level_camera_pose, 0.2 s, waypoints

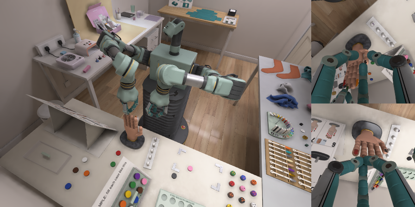R -101 580 486, -5 100 -6, 76 -1 -65, 0, tips 0 -7 146, 7 3 147, -8 5 147. L 29 602 493, -17 99 -4, 83 12 -54, 20, tips 0 18 147, 15 -9 147, -16 -9 147. Base. Camera 844, 4 73 68, 100 -6 0
R475645371495600494576499435000t500500500i500500500m500500500 L507651373483599496583512446020t500500500i500500500m500500500 B500500500

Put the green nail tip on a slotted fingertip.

R475646371495600494576499435000t500502499i498500500m502499499
